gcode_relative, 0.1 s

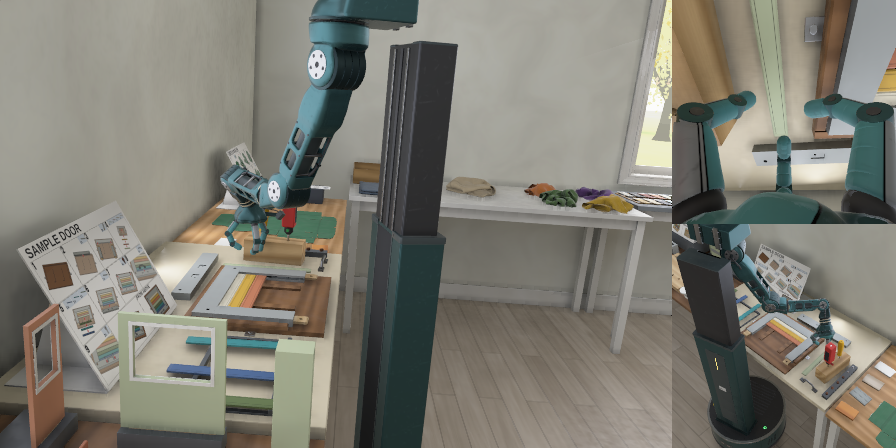R 221 -422 861, 0 -1 -100, 74 67 -1, 58, tips 0 -45 151, 29 17 139, -28 16 138. Base. Camera 366 1283 1379, -23 -94 -24, -97 22 7

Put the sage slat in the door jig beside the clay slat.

G91 G1 X-5.7 Y0.3 Z-1.2 A0.0 B0.0 C-2.7 S49.2
M100 (thumb) 0.0 2.5 -4.0
